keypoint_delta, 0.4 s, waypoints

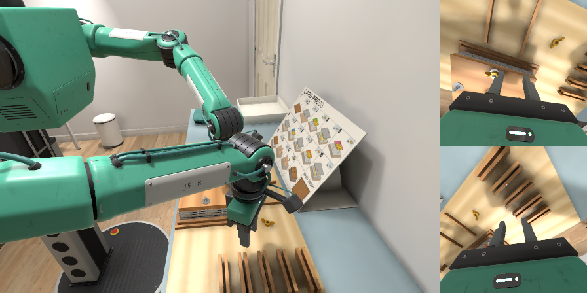R 34 438 344, 0 100 0, -46 0 -89, 36. L -2 460 539, 0 100 1, 18 1 -98, 42. Base. Camera 1360, -4 51 86, 100 7 0

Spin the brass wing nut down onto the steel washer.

R500500500 L496496497498501505500501496 B500500499
